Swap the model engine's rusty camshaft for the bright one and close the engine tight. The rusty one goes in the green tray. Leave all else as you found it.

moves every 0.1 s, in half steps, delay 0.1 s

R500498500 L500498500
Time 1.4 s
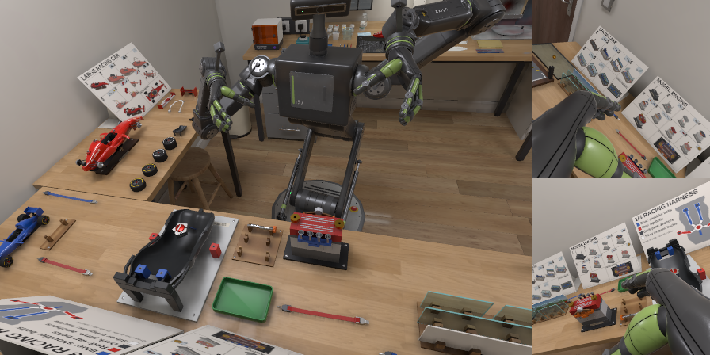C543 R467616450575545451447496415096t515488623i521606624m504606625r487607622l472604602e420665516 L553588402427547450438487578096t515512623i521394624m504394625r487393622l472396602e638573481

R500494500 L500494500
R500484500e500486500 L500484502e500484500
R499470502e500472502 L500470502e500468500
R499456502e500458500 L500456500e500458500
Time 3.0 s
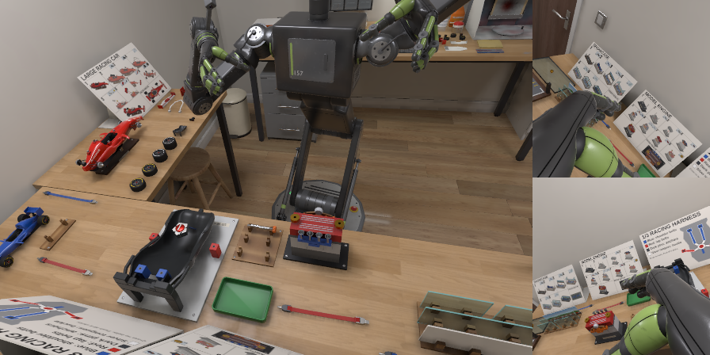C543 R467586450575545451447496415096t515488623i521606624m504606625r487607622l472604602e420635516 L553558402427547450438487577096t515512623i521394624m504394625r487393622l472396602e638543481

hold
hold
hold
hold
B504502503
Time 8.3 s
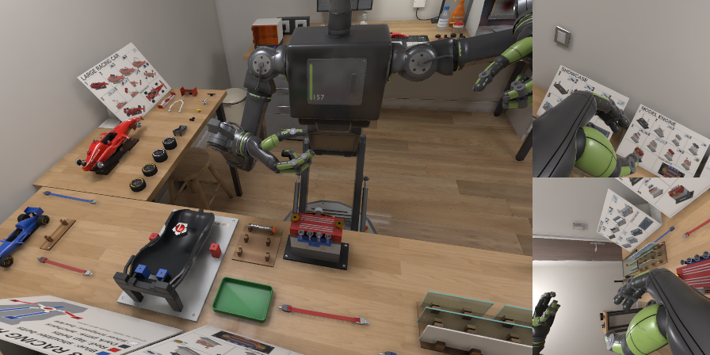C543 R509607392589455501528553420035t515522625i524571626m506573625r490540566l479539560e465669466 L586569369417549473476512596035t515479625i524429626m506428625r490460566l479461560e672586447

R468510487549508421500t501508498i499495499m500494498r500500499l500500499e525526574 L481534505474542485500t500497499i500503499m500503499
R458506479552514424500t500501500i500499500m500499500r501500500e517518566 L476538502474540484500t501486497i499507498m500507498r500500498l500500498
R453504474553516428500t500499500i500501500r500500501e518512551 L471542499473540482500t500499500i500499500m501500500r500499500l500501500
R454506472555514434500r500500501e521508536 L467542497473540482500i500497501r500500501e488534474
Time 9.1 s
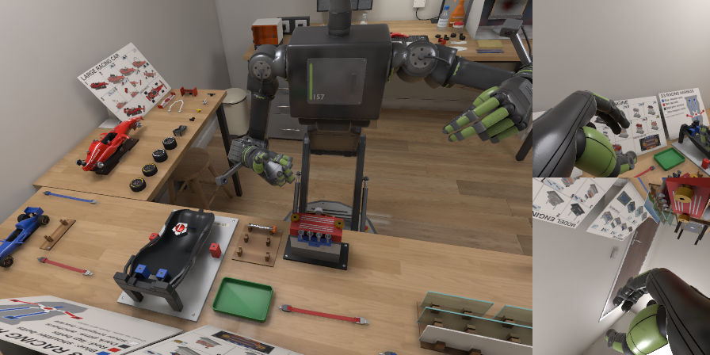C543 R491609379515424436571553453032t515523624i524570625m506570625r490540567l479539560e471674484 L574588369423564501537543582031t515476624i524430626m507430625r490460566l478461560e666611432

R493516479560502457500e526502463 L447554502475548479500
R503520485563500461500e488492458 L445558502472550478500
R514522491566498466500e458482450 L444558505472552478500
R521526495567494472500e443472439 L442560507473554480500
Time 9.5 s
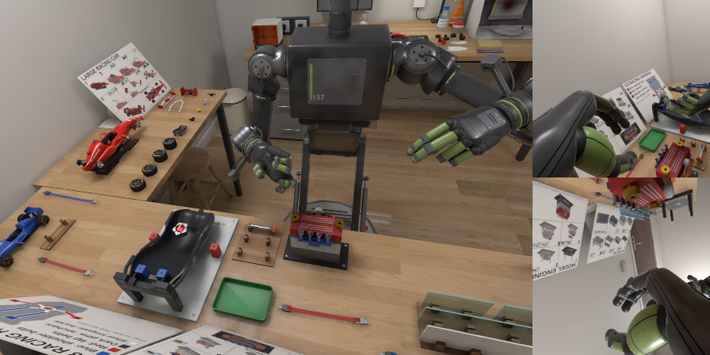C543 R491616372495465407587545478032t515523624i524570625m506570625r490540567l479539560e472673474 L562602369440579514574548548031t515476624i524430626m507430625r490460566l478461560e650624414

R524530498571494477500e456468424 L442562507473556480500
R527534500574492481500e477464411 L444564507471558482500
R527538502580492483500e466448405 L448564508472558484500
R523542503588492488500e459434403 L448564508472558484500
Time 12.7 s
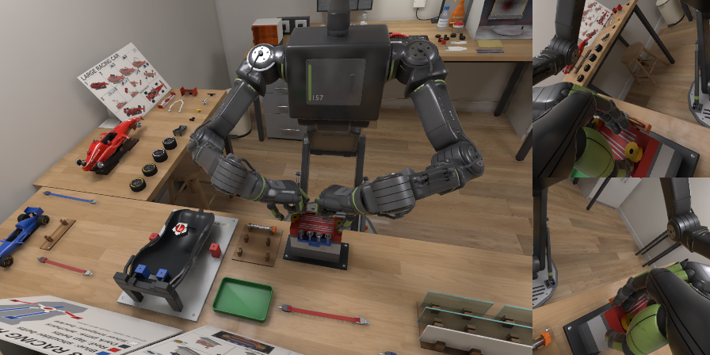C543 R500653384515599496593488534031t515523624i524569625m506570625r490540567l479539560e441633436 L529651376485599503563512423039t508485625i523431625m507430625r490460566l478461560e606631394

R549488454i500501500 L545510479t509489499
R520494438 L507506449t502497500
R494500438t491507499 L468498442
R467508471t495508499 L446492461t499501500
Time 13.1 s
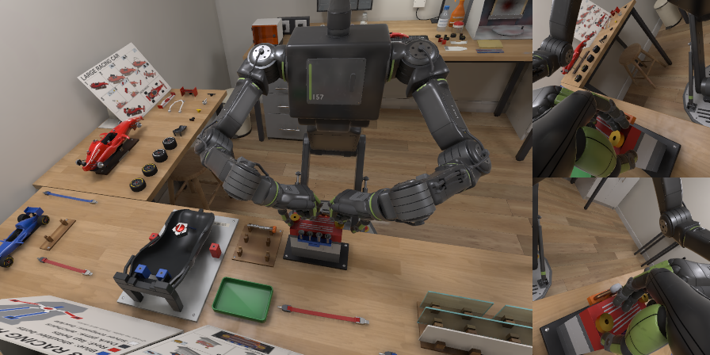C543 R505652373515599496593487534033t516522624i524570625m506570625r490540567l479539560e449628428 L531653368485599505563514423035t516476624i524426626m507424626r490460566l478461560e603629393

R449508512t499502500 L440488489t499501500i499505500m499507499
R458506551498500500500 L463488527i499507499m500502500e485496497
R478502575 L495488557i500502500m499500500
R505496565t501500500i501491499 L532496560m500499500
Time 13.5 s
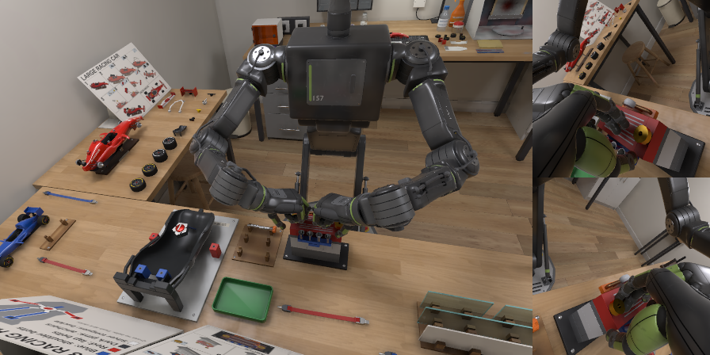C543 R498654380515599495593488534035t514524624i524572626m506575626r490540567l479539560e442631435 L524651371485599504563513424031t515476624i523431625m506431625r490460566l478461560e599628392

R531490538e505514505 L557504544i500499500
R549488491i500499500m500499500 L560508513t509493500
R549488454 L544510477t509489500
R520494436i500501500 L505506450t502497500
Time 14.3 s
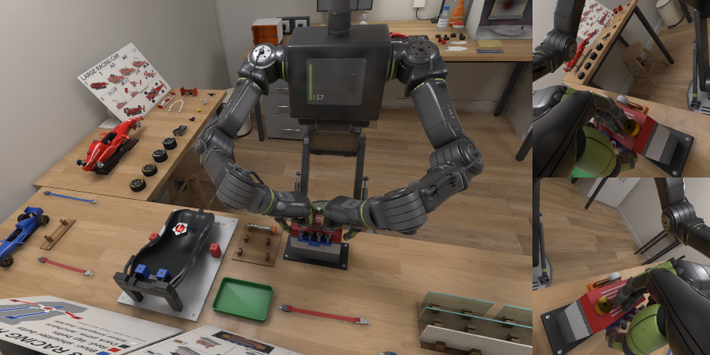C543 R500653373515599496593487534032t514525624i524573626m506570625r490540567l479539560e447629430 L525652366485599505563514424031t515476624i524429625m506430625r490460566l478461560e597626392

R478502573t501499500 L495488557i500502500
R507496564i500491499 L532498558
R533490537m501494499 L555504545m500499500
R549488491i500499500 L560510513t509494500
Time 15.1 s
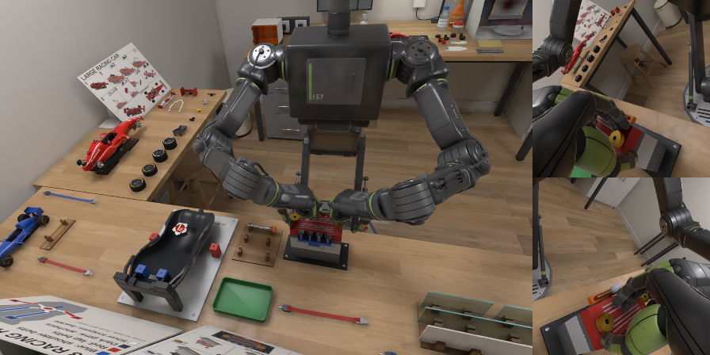C543 R505652373515599496593488534033t515522624i524570625m507570625r490540567l479539560e449628428 L531652368485599505562514423035t516475625i525426626m507424627r490460566l478461560e603629393

R450508514t499502500 L440488487t499501500m499507498
R456506551e459524542 L463488527i498507499m500502500e487496497
R478502573 L495490557i500501500
R507496564i500491499 L532496560
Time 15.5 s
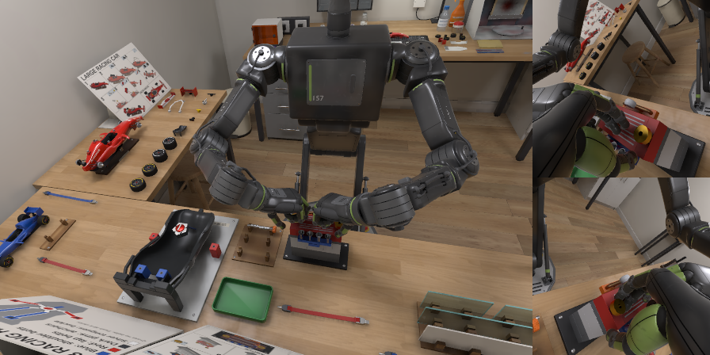C543 R498653380515599495593488534035t514524624i524572626m506576627r490540567l479539560e442632435 L524651371485599504563513424031t515476625i523431625m506430626r490460566l478461560e599628392

R533490537m500494498 L557502544
R549488491i500499500 L560508513t509494500
R548488452m500499500 L545510479t509489499
R520494436 L507506449t502497500
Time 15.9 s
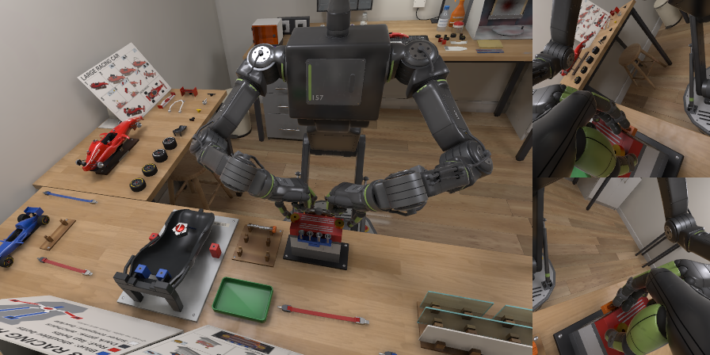C543 R504652380514599496593488534037t523518625i524569625m506570625r490540567l479539560e446631432 L535652374485599504563512423031t516476624i524430626m506430626r490460566l478461560e609631395

R494500438 L468500442
R467506473t496507499 L446492461t499501500m499503499
R450508514t499502500 L440488487t499501500m499507498
R458506549t501500500 L463486527i498507499m500502499
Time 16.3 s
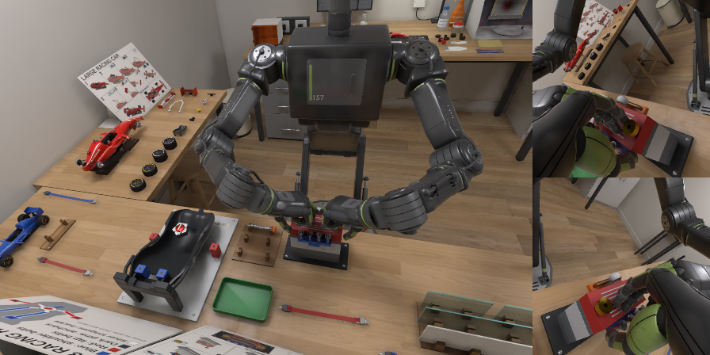C543 R500653373515599496593487534032t514524624i524573626m506570625r490540567l479539560e447628430 L525652366485599505563514424031t516476624i524429626m506430626r490460566l478461560e597626392

R478502573t501499500 L495490557m500500499
R507496564i500491499 L532496560i500500499m500499500
R531492538 L555504545i500499500
R547488491i500499500 L560510513t509494500
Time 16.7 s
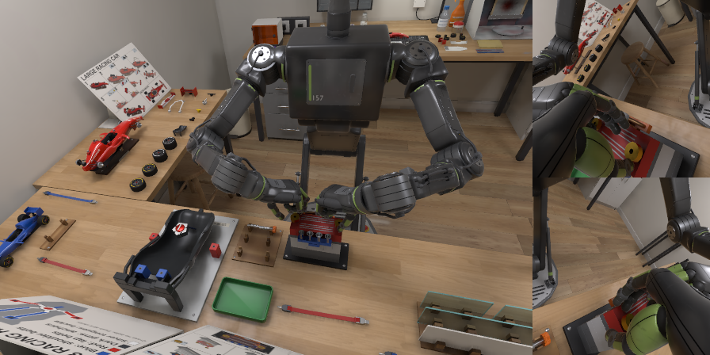C543 R500653384515599495593488534031t515524624i524569625m506570625r490540567l479539560e441632436 L529651376485599503563512423040t509485625i524430625m506430625r490460566l478461560e606632394

R547488454i500501500 L544508477t509489499
R520494438 L507504449t502497499
R496500437t492507499 L468500442t499500500
R469506470t495507499 L446494461e438466480
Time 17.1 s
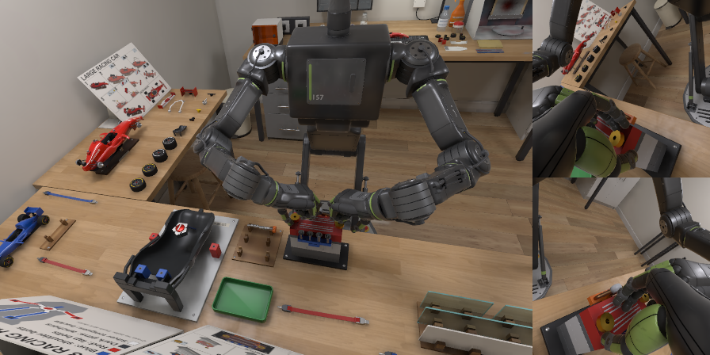C543 R505652373515599496593488534033t516522624i524570625m506570625r490540567l479539560e449628428 L531652368485599505563514423035t516475624i525426626m507424626r490460566l478461560e602629393

R449508512t499502500e478508520 L440488489i499505499m499507498
R456506551 L463486527i499507499m500502500
R478502575 L495488557i500502500
R507496564i500491499 L532496558m500499500
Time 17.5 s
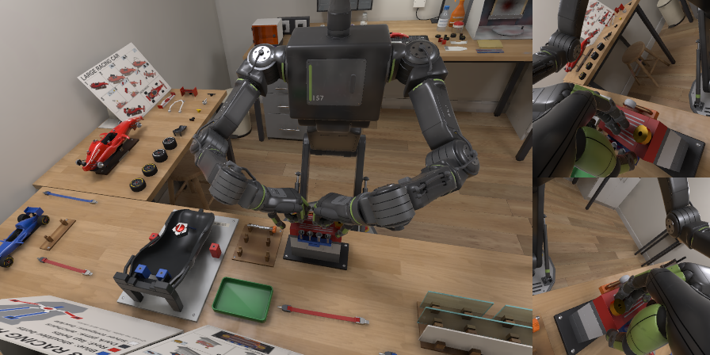C543 R498653380515599495593488534035t514524624i524572626m506575627r490540567l479539560e442631435 L524651371485599504563513424031t515477624i524431625m506431625r490460566l478461560e599628392

R533490536 L555504545i500499500
R549488491i500499500 L560510513t509494500
R547488454 L545510479t509489499
R520494438i500501500 L507504449t502497499
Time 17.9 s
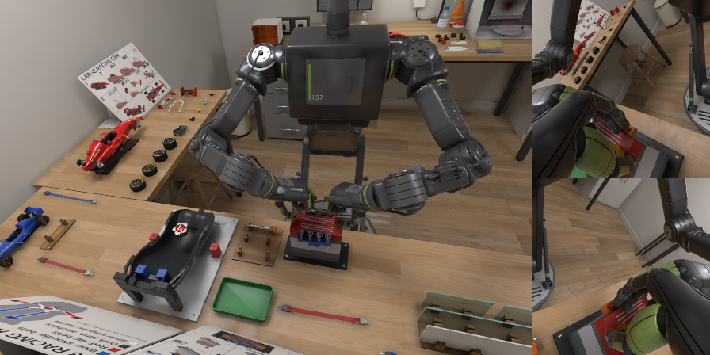C543 R504651380514599496593488534036t523518625i524569625m506570625r490540567l479539560e445631432 L534652374485599504563513423031t516476624i524430625m506430625r490460566l478461560e609631395

R495500435t491506499 L468498442
R469508470t494508499 L445492459t499501500
R449508512t499502500 L440488487m500506499
R456506551t501500500 L463488527i499508499m500502500
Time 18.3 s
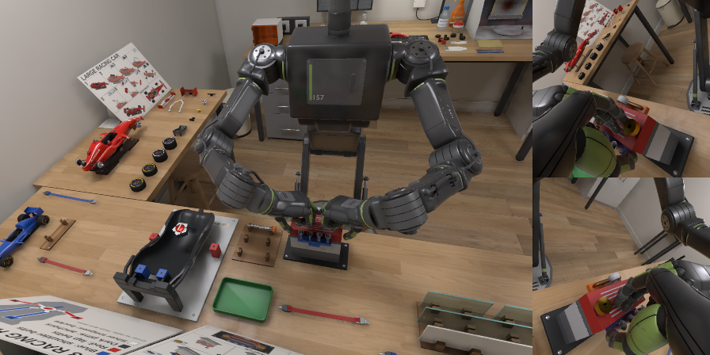C543 R500653373515599496593487534031t514525624i523572626m506570625r490540567l479539560e447628429 L525651366485599505563514424032t516476624i524429625m506430625r490460566l478461560e596626392

R478502575 L497490558i500502500
R507496564i501490499 L532496560
R533490536i500497500e505514505 L555504545i500499500e565520516
R549488491 L558510513
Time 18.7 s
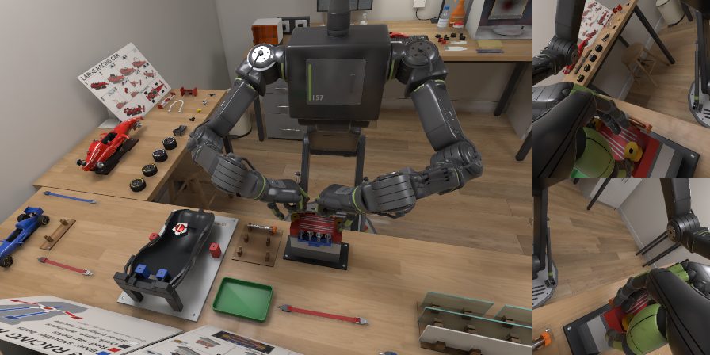C543 R500652384515599495593488534030t515524624i524569625m506570625r490540567l479539560e441632436 L529651376485599503563512423039t509485624i524431625m506431625r490460566l478461560e606631394

R547488454 L544510477t508489500
R518494443 L506504454t502497500
R491500451t491506499 L468496452m500499500
R479502490t493508499 L467492481t499501500
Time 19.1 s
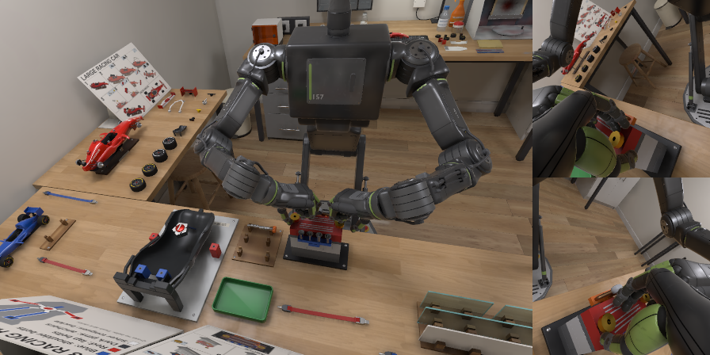C543 R504652374515599496593488534033t516522625i524569626m506570625r490540567l479539560e448629429 L531652369485599505563514423033t516475624i524428625m507426626r490460566l478461560e603629393

R480500527t498502500 L483490514m500505499
R489498531t501500500 L493492524i499504500m500502500
hold
R501498504
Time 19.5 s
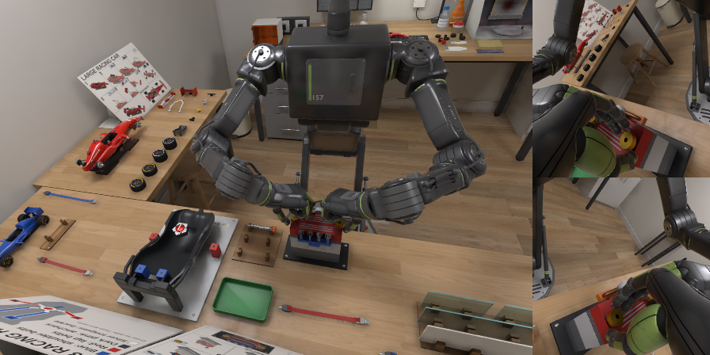C543 R501652378515599495593488534031t515524624i524569626m506570625r490540567l479539560e445630432 L529651371485599504563513423030t515476624i524430626m506431625r490460566l478461560e603629393

Lm500499500
R502498500 L500498498
R509496484500500502500 L503500487498500500500
R513496466 L504502474
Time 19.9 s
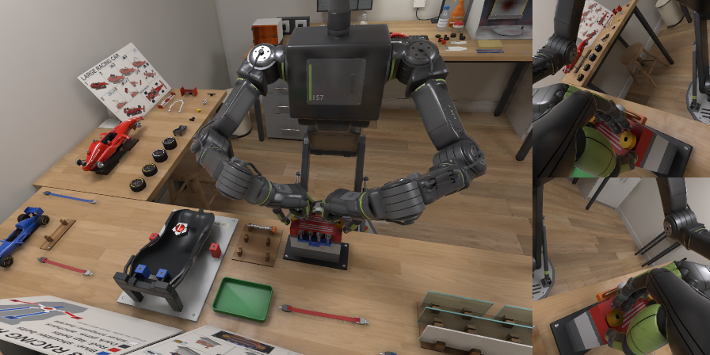C543 R502652376514599496593488534031t515524624i524569626m506570625r490540567l479539560e446629431 L529651370485599504563513423031t515476624i524430626m506430625r490460566l478461560e602629393

R493500477 L482498477
R466506502 L458492489500500498500
R462506540 L466490522
R477504567 L494492553
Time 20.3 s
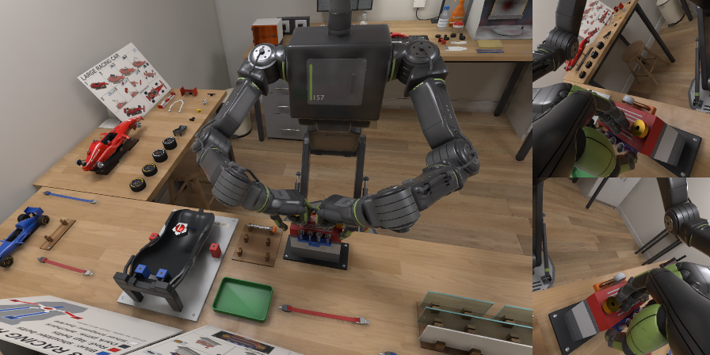C543 R498653376514599496593488534035t515524624i523577626m506570625r490540567l479539560e444629432 L524651368486599504563512423031t515476624i524430626m506430625r490460566l478461560e597627392

R506498562i500492499 L532498558
R533490537 L557502544
R549486491 L560508513t508495500
R547488454i500501500 L544508477t509490500
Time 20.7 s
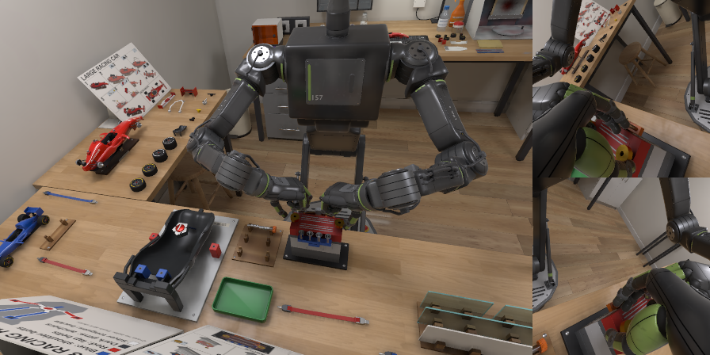C543 R501652384514599496593488534031t515524624i524569626m506570625r490540567l479539560e441632436 L531651376486599503563511423036t512481624i524430626m506430625r490460566l478461560e605631394

R520498444t499500500 L507504449t502497500
R492506448t491506499 L468500442
R472508469t494509499 L446494461t499501500m499505499
R462504494t499502500 L440488489t499501500m499507498
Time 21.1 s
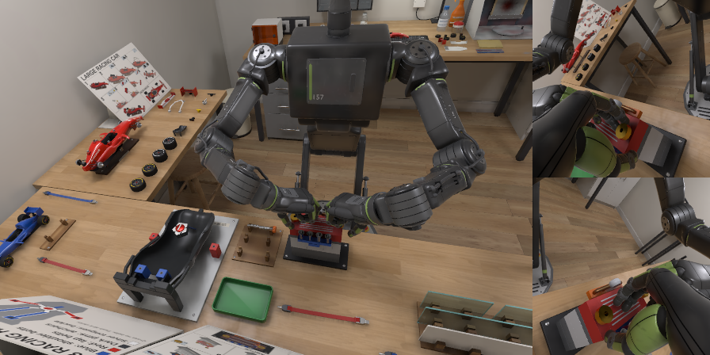C543 R502652372514599496593488534032t514524624i524570626m506570625r490540567l479539560e448627428 L528652366485599504563513423034t516475624i525424626m506429626r490460566l478461560e599627392

R463502527e475514524 L463486527i498507499m500502500e485496497
R471502554t501499500 L497490556i500501499
R492500561i501493499 L534498560m500499500
R510494551i500491499 L555502543
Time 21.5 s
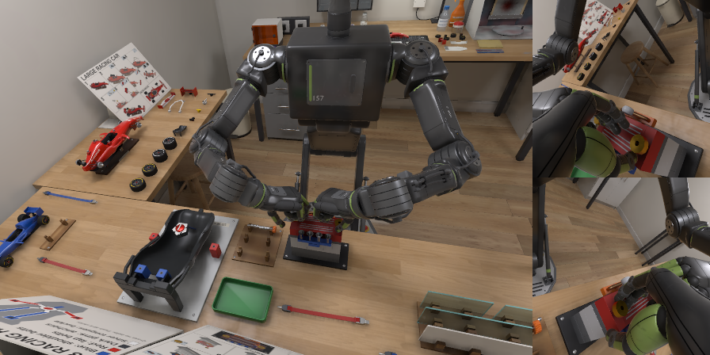C543 R498653380514599496593489534034t515524624i524571626m506574627r490540567l479539560e442631435 L526650374485599503563511423036t508481624i524431625m506430625r490460566l478461560e602630393

R519492512i500498499m500495498 L553506506t508495500
R522496472m500499500 L536506467t506492499
R521498450i500501500 L500506445t501498500
R518500446 L468506450
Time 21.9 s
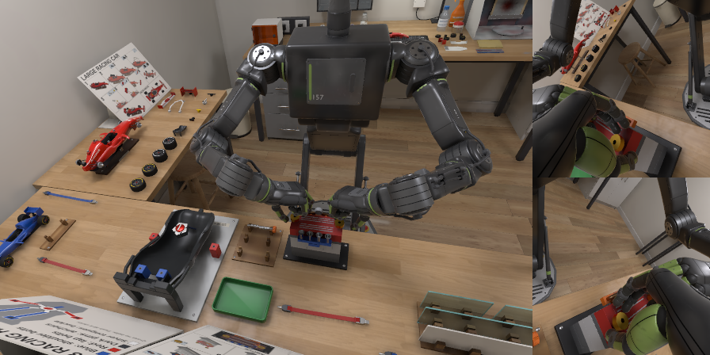C543 R502652377514599496593488534031t515524624i524569625m506570625r490540567l479539560e446630431 L533652370485599504563513423034t516476624i524430625m507424626r490460566l478461560e605629393

R497500468 L452500472m500507499
R474500494 L456494498i498507500m500505500
R466500529 L487492522i498506500m500501500
R472502556 L521494536i500501500
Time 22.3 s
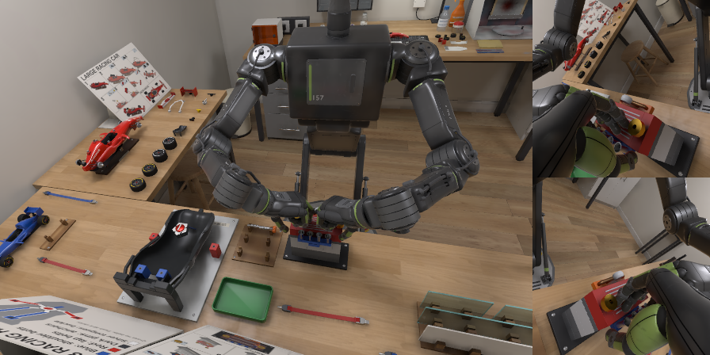C543 R499653374514599496593488534034t515524624i523576626m506570626r490540567l479539560e446629430 L526652368486599504563512423031t515476625i524430626m506431625r490460566l478461560e598628392

R490500562 L542496540
R509494549i500492499 L543498537
R519494510i500498500m500495498 L529498510
R521496468i500501500m500499499 L513500478
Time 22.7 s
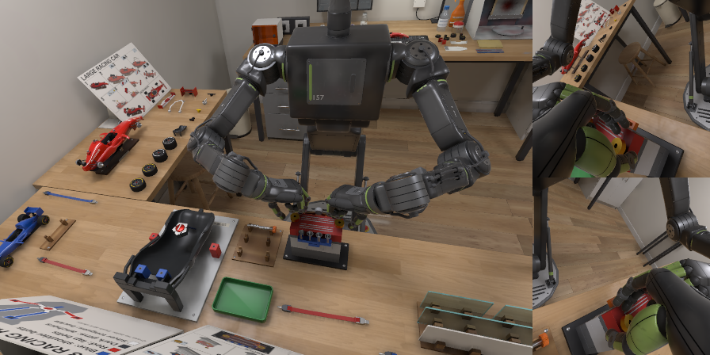C543 R500652382514599495593489534030t515524624i524568625m506570625r490540567l479539560e442631435 L534651374486599503563512423031t515476625i524430625m506430625r490460566l478461560e607631395

R521498448i500501500 L489504460
R519498448i500501500 L465506455
R497498470 L453500474m499507499
R474500496 L456494498i498507499m500505499
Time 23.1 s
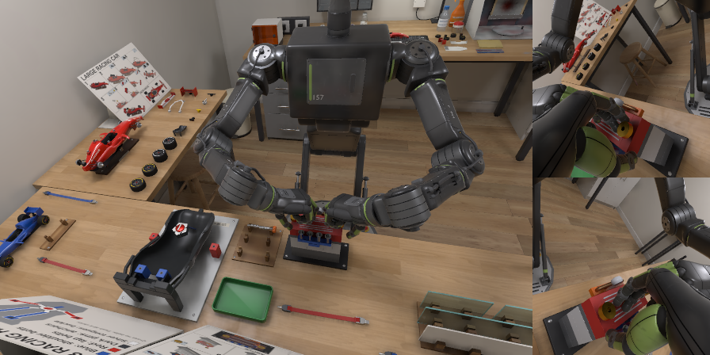C543 R502652372514599497593488534031t515524624i524570625m506569625r490540567l479539560e448627428 L528652366486599504563513423034t515476625i525426626m506429625r490460566l478461560e599628392

R466502529 L487492522i498507499m500501500e502500500
R471502554 L520494534i499501500e536510506
R490500562i501493499 L542496540m500499500
R509494549i500492499 L543496537
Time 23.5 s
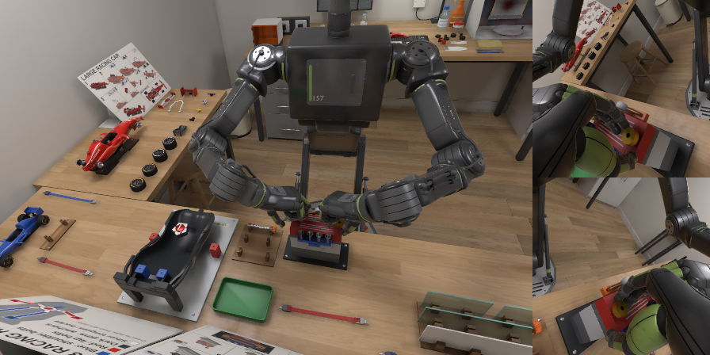C543 R498653380514599496593489534034t515524624i524571625m506574626r490540567l479539560e441630435 L530651372486599503563512423030t515476625i523431625m506431625r490460566l478461560e604629393

R519494510i500498500 L529498512
R522496470m500499500 L513502478
R521498450i500501500 L488504458
R519500448 L465504455
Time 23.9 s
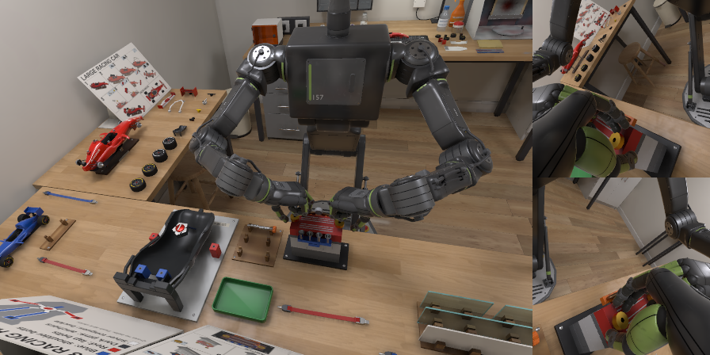C543 R502652377514599496593488534031t515524624i524569625m506570625r490540567l479539560e446629431 L533652370485599504563512423034t515476625i523430625m507424626r490460566l478461560e605629393

R497500470 L455500473m499507499
R474498496e499500502 L459494499i499508499m500504499
R466500529 L487492524i500505499m500501500
R471502554 L521494536i500501500
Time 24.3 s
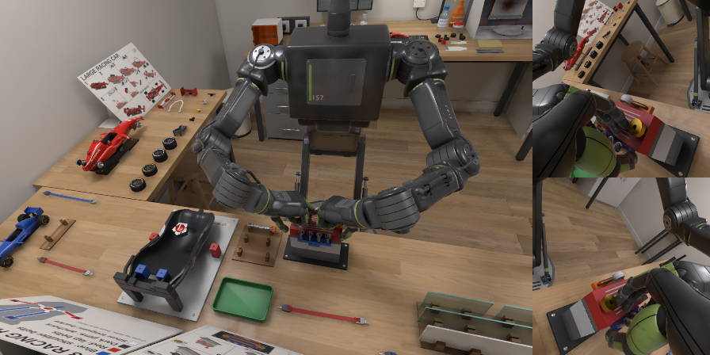C543 R499653374514599496593488534034t515524624i523576626m506570625r490540567l479539560e446629430 L526651368486599504563512423030t515476625i523431625m506431625r490460566l478461560e598627392

R489500560 L542498540m500499500
R509494549i500492499 L542498538i500499500
R519494510i500498500 L529498510
R522498470 L515500476
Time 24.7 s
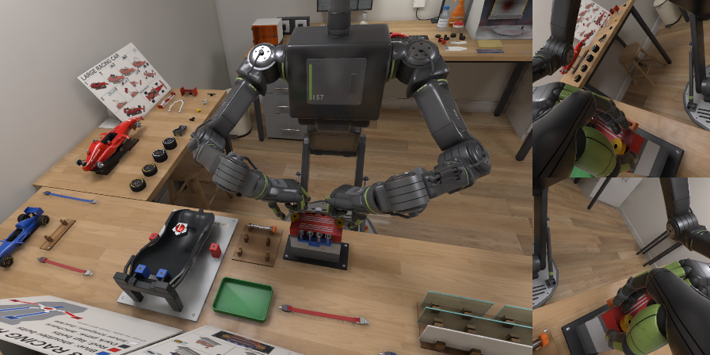C543 R500652382514599495593489534031t515524624i524569625m506570625r490540567l479539560e442631435 L534651374486599503563512423031t515476625i523430625m506430625r490460566l478461560e607631394

R521500450i500501500 L490504457
R519498448 L465504457
R497498468 L453500476m499508499
R474498496 L459494499i499508500
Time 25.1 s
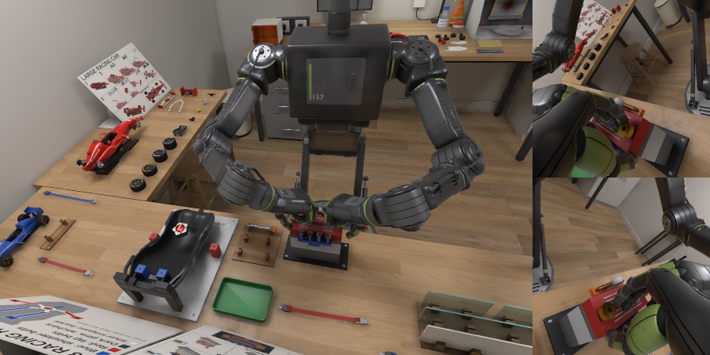C543 R502652372514599497593488534031t515524624i524570625m506570625r490540567l479539560e449628428 L528652366485599504563513423033t515476625i524426626m506429625r490460566l478461560e599627392

R467500528 L501492533i500506500m500501500
R474504555 L548492557i500501500
R489500560 L550494546
R509494547i499493499
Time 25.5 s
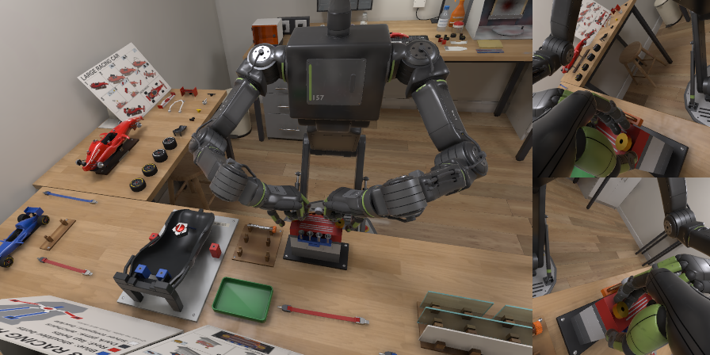C543 R498653381514599496593489534033t515524624i524571625m506573626r490540567l479539560e442630435 L533651374485599503563512423030t515476625i524431625m506431625r490460566l478461560e607631394

R518494508i500499500 Li500499500
R519498469
R521498450
R521498450 L503498503
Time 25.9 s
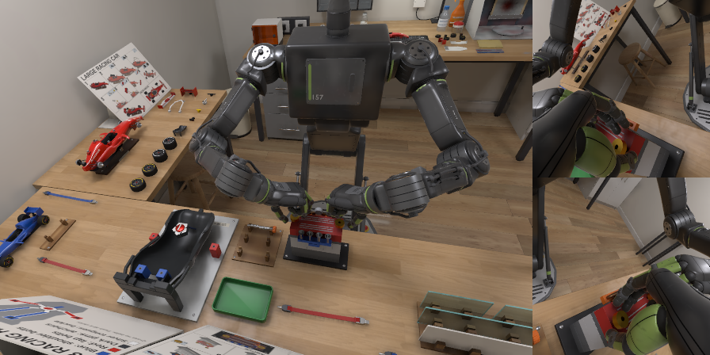C543 R501652376514599496593488534031t515524624i524570625m506570625r490540567l479539560e446629431 L532651374486599504563512423031t515476625i524430625m506431625r490460566l478461560e606631394

R500496471
R475498498
R466502529
R471504552e466524539
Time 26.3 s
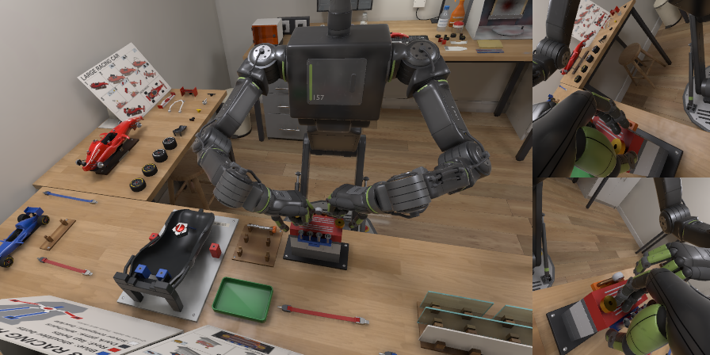C543 R499652374514599496593488534034t515524624i524575626m506570625r490540567l479539560e445628430 L533651374486599504563512423031t515476625i524430625m506431625r490460566l478461560e607631395

R486500557
R508496545500502502500i499494499 L498498500500502500500
R520494508500522500500i500499500m500495499 L485498489500520500500
R522496472502540500500t500504500i500496500m500495500 L474500477500540500500t500495500i500505500m500505500e433456475
